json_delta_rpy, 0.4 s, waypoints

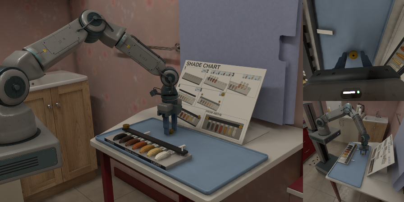R 653 8 26, -1 1 -100, 94 35 0, 43. Base. Camera -50 -1037 510, 49 83 -27, 85 -52 -5

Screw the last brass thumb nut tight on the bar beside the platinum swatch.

{"arm": {"position": {"x": 0.2, "y": 0.1, "z": 0.1}, "grip": 0.17}}
